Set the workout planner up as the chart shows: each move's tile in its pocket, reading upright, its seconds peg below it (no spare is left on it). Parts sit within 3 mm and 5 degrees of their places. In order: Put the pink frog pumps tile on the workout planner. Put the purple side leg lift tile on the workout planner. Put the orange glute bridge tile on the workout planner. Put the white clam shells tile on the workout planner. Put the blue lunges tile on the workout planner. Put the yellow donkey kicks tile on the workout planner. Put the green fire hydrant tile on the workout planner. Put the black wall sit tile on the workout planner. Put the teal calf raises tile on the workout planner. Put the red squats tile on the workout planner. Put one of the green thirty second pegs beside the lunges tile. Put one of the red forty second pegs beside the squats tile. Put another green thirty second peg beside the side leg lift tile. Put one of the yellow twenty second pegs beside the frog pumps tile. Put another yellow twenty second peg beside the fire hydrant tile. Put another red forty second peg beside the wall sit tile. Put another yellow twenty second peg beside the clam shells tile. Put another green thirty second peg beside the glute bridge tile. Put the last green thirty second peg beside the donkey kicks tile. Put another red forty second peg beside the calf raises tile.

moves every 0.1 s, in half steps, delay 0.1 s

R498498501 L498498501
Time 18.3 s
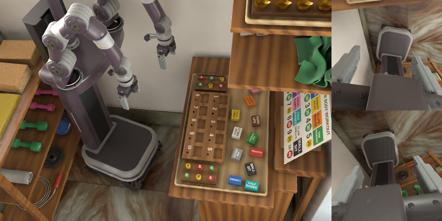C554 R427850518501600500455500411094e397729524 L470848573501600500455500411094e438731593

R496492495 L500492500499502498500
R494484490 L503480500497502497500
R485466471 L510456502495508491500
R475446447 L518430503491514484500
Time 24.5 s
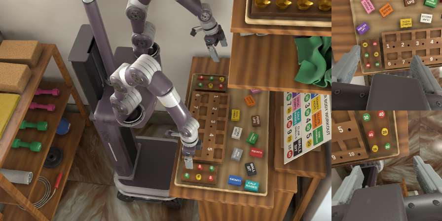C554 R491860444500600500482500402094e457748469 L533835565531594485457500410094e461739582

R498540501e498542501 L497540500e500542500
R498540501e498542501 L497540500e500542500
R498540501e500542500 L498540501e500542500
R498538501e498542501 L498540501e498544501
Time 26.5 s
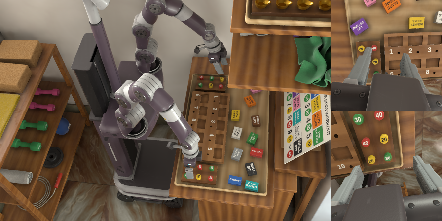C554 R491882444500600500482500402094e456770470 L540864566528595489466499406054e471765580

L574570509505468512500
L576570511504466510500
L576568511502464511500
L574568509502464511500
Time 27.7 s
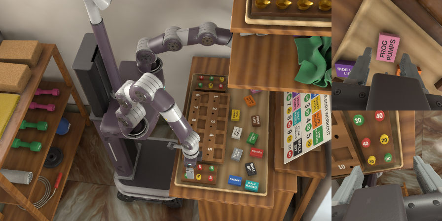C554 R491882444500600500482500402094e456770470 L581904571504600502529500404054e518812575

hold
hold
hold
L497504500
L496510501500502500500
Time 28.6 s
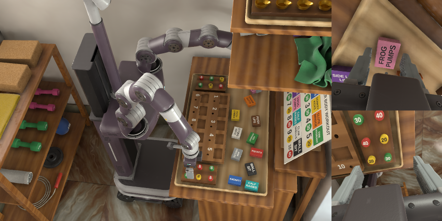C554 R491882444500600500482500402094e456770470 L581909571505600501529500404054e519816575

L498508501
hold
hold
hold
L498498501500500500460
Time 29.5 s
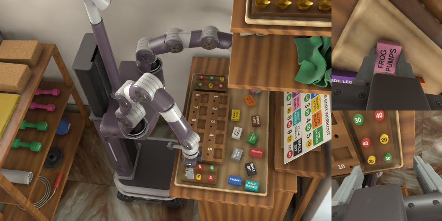C554 R491882444500600500482500402094e456770470 L581911571505600501529499404039e520817575

L497482500500500500490
L497466500500502500500
L492452499500506500500
L478454493500518500500
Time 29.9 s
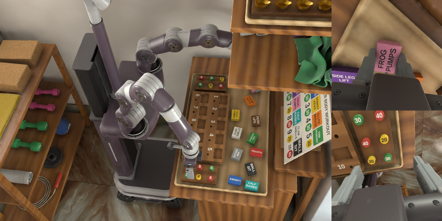C554 R491882444500600500482500402094e456770470 L581905570505600501527500404039e518812575

L453474483500536500500
L430488471500554500500
L415494463500566500500
L406496460500574500500
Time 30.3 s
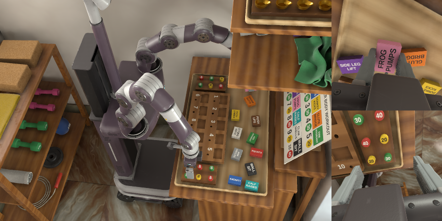C554 R491882444500600500482500402094e456770470 L568901565506600499492500400039e511800573

L402498461500578503500
L401500459500580503500
L402500461498578501500
L402498461498578501500
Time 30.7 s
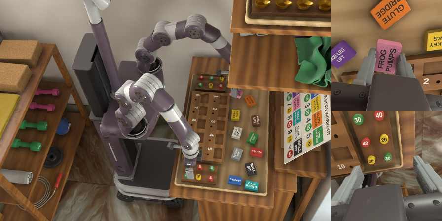C554 R491882444500600500482500402094e456770470 L549902556505600497440500420039e502791568

L402498461498578501500
L404498459498578501500
L401500459500580500500
L402500461500578500500
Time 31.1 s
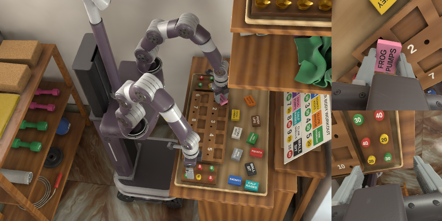C554 R491882444500600500482500402094e456770470 L529901547503600495407501464039e493785563

L402500461500576503500
L417504466500566503500
L434514473500554503500
L459518483498534501500
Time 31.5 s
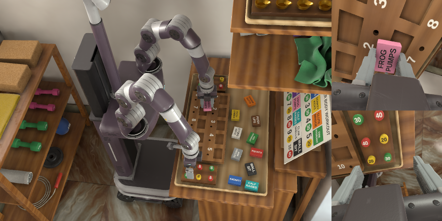C554 R491882444500600500482500402094e456770470 L512903540500600495401500511039e486783558

L481514493498516501500
L493508498
hold
L498500501
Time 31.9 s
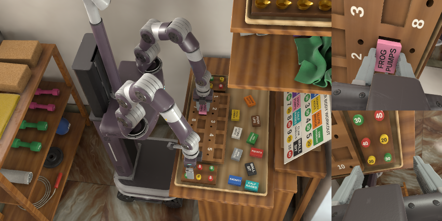C554 R491882444500600500482500402094e456770470 L509905538499600495402500518039e486784556

hold
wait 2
L499500498
L496502495
L496504495
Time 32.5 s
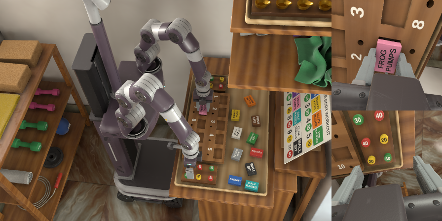C554 R491882444500600500482500402094e456770470 L509906538499600495402500518039e486785556

L497506500
L498508501
L500510503
hold
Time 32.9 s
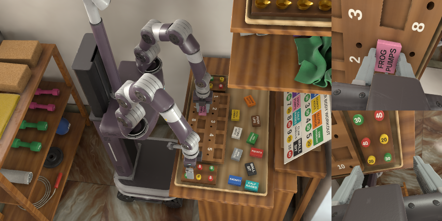C554 R491882444500600500482500402094e456770470 L509908537499600495402500518039e487786555

hold
L498500501
hold
L498500501500500500515
hold
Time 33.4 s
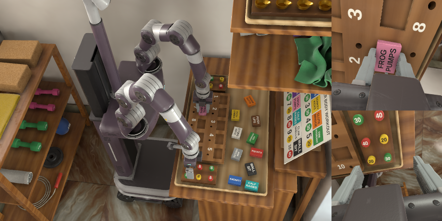C554 R491882444500600500482500402094e456770470 L509908538499600495402500518050e487786555

hold
hold
hold
L498492501
L498484501
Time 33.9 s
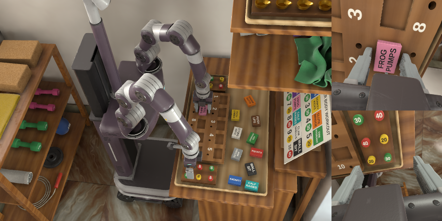C554 R491882444500600500482500402094e456770470 L509907538499600495402500518054e487786555

L505474506
L513472515500496500500
L532480533500490500500
L552492550502484499500
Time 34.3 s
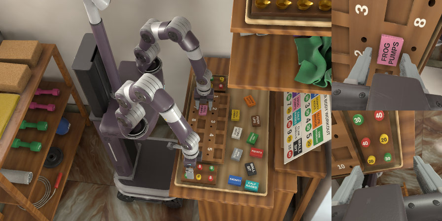C554 R491882444500600500482500402094e456770470 L513903541499600495401500514054e487783559

L569498564502480499500
L577500570503478500500
L579500575503476500500
L577500573504476499500
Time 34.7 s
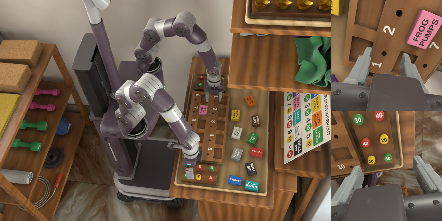C554 R491882444500600500482500402094e456770470 L528903555499600496400499499054e494785567

L579498575504476499500
L580498573504476499500
L580500573504476499500
L579500575504478499500
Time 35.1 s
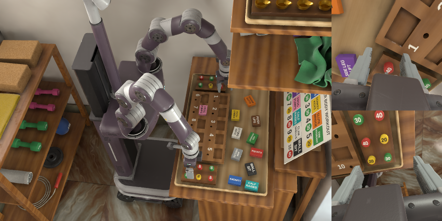C554 R491882444500600500482500402094e456770470 L544903570500600498402499482054e502790576

L572502570504480499500
L565504560502480499500
L547504541502486499500
L525502523502492499500
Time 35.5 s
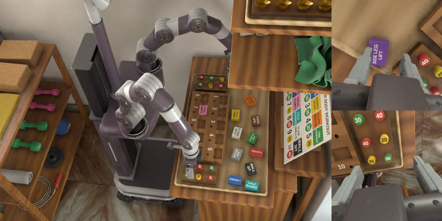C554 R491882444500600500482500402094e456770470 L557903582499600499405499469054e509796583

L509500511
hold
hold
hold
hold
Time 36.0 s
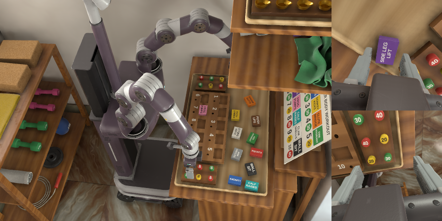C554 R491882444500600500482500402094e456770470 L558904584500600500405500468054e509797583

L497504503
L495512504
L497524505
L498530504
L497528503
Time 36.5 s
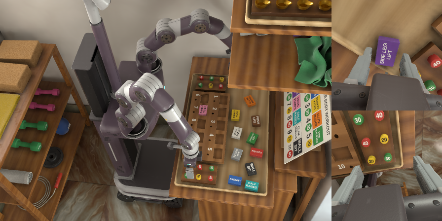C554 R491882444500600500482500402094e456770470 L558907584500600500405500468054e511800584

L498518501
L497510500
hold
hold
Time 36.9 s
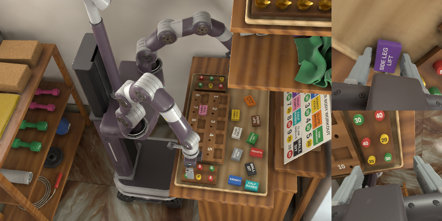C554 R491882444500600500482500402094e456770470 L558911584500600500405500468054e512802584

hold
L498498501500500500460
L498498501500500500460
L498498501500500500460
L498498501500500500490
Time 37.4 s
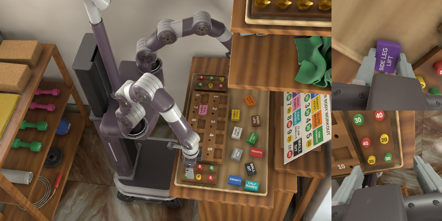C554 R491882444500600500482500402094e456770470 L558911584500600500405500468039e512802584

L500492500500500500490
L500482500500500500490
L496466498
L492450497500502500500
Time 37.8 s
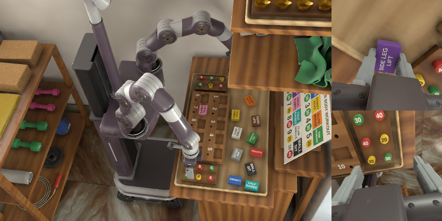C554 R491882444500600500482500402094e456770470 L557908584500600500405500468039e510799584

L481448490500506500500
L460466479500512500500
L440486468500518500500
L423496458500524500500
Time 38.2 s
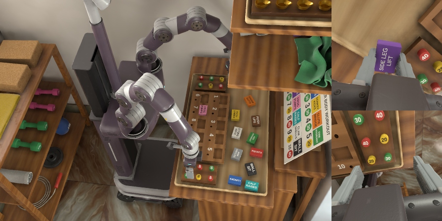C554 R491882444500600500482500402094e456770470 L550901580500600500403500476039e504791581

L417498453500526500500
L415498452498526501500
L415498452498526501500
L414500453498528501500
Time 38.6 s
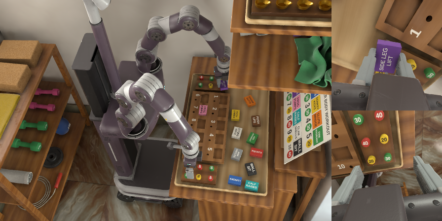C554 R491882444500600500482500402094e456770470 L534901570501600500400501494039e496785575

Re498500501 L414500453498528501500e470476468
L417500453500526503500
L428504460501522502500
L441514469500518500500
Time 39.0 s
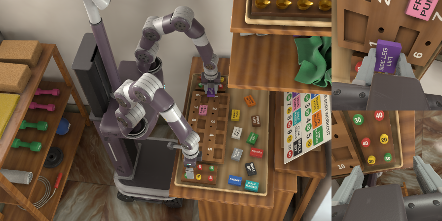C554 R491882444500600500482500402094e456771470 L517901560500600501401500513039e489780568

L464518481498512501500
L482516492
L496508498
L498504501
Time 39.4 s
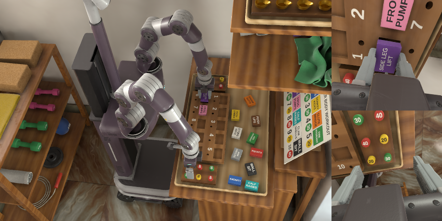C554 R491882444500600500482500402094e456771470 L513904557500600500402500518039e489782566

L498500501
hold
hold
L498500501
L497504503
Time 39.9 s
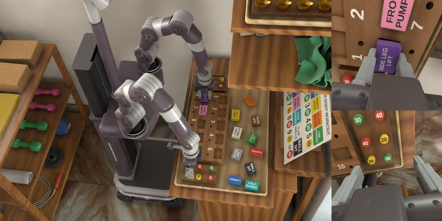C554 R491882444500600500482500402094e456771470 L513905557500600500402500518039e490782566

L497508503
L498510501
L498510501
L498510501
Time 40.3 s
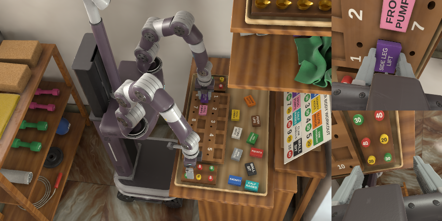C554 R491882444500600500482500402094e456771470 L513907557500600500402500518039e491784565

L498508501
hold
hold
L498500501500500500515
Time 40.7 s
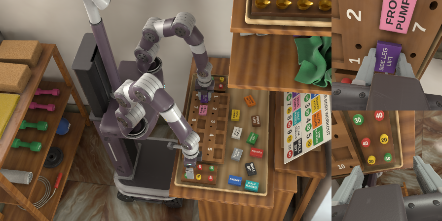C554 R491882444500600500482500402094e456771470 L513908557500600500402500518039e492785565

hold
hold
hold
L498498501
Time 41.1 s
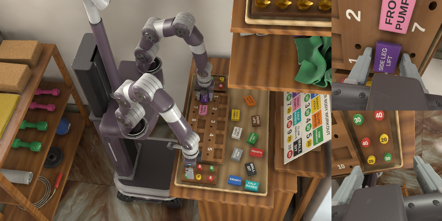C554 R491882444500600500482500402094e456771470 L512908557500600500402500518054e492785565

L498492501
L500482500
L506474500500498500500
L516472500500496500500
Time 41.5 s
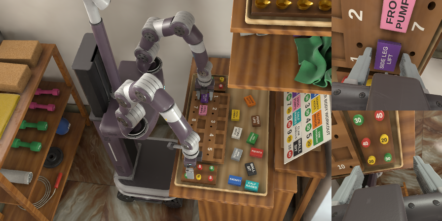C554 R491882444500600500482500402094e456771470 L513905557500600500402500518054e490782566

L543482494500488500500
L573492489499480498500
L597498487500476500500
L607500486500474500500
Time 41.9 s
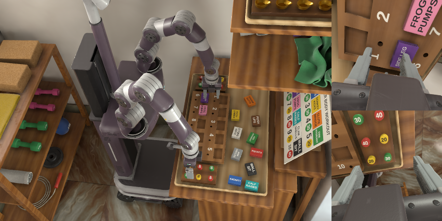C554 R491882444500600500482500402094e456771470 L527903555499600500400499506054e495785566

L610500483500472500500
L610498483500470497500
L612498485500470497500
L612500485500472497500
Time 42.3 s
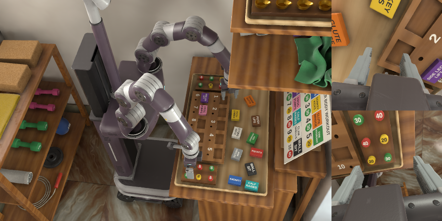C554 R491882444500600500482500402094e456770470 L550903552499600500401499485054e505794565

L603502484499474498500
L592502486499476498500
L562502491500484497500
L533502495500492497500
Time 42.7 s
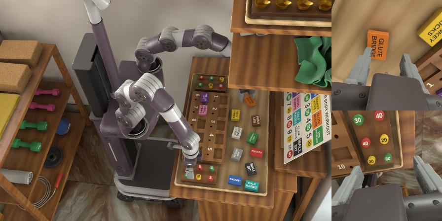C554 R491882444500600500482500402094e456770470 L569903550499600500405499469054e513807564

L511500498
hold
hold
hold
L501504504
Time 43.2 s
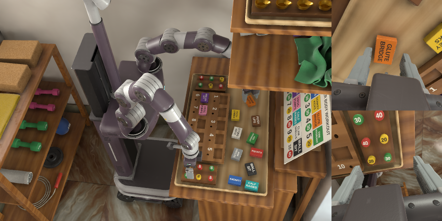C554 R491882444500600500482500402094e456770470 L570904550500600500405500468054e514808564

L502512509
L502524509
L500530506
L498526501
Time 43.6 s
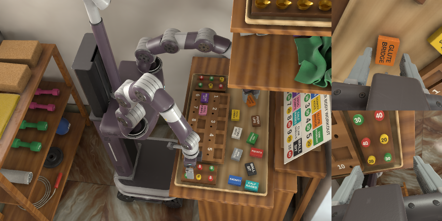C554 R491882444500600500482500402094e456770470 L571907551500600500405500468054e515811565

L498518501
L498508501
hold
hold
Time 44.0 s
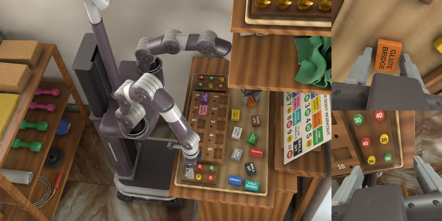C554 R491882444500600500482500402094e456770470 L571911551500600500405500468054e516813565

hold
L498498501500500500460
L498498501500500500460
L498498501500500500460
L497498500500500500490
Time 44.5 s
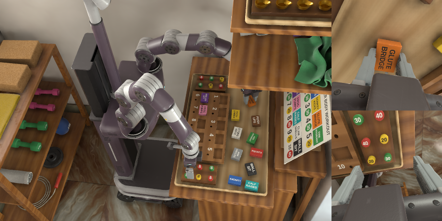C554 R491882444500600500482500402094e456770470 L571911551500600500405500468039e516813565

L497492500500500500490
L498482501500500500490
L497466500499498498500
L497448497499494498500
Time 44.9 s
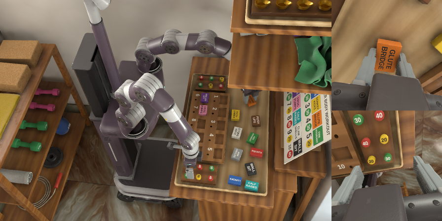C554 R491882444500600500482500402094e456770470 L571908551500600500405500468039e515811565

L488450486500480500500
L474468470501460502500
L459486453501438502500
L450496443501422502500
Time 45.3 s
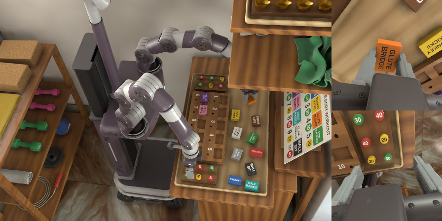C554 R491882444500600500482500402094e456770470 L566901545500600500417500444039e511804562

L446498438500414500500
L445498437500412500500
L445496437498412501500
L443498435498410501500
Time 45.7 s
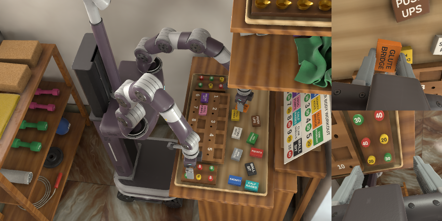C554 R491882444500600500482500402094e456770470 L556901531500600500466500406039e505800554

L445498437500410500500
L445498437501410502500
L445498437498410501500
L443498435500410500500
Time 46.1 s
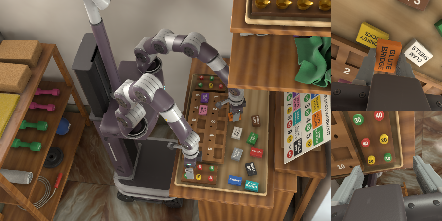C554 R491882444500600500482500402094e456770470 L544901517500600500529500404039e499799546

L446498435500412500500
L448498437500412500500
L446498438500410500500
L446498438500412500500
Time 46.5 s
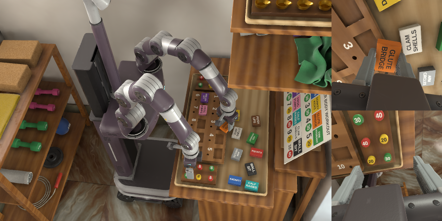C554 R491882444500600500482500402094e456770470 L534901504500600501580500440039e493799539

L451504444500422500500
L463514458498440501500
L476518476498462501500
L488514489
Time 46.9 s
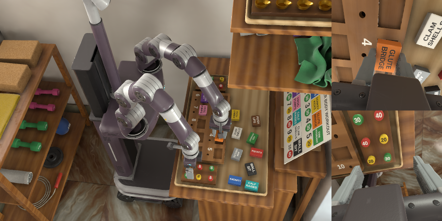C554 R491882444500600500482500402094e456770470 L526903494500600500598500480039e490801533

L496508498499496498500
hold
hold
hold
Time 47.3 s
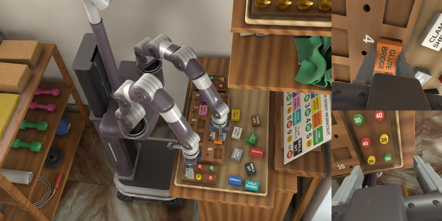C554 R491882444500600500482500402094e456770470 L526904493500600500598500482039e490802532

hold
L500498503
L501498504
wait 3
L500500503500498500500
L503502503
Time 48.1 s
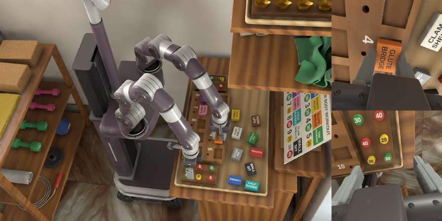C554 R491882444500600500482500402094e456770470 L526904494500600500598500482039e490802533

L503506503
L501510502
L498512501
L497512503
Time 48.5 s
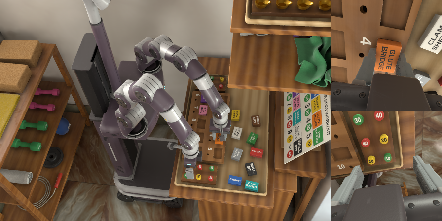C554 R491882444500600500482500402094e456770470 L527907494500600500598500483039e491804532

hold
hold
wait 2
L498500501500500500515
hold
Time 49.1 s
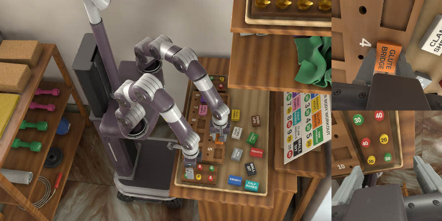C554 R491882444500600500482500402094e456770470 L527907494500600500598500483039e491804532

hold
hold
L500496503
L500490503
L500482503
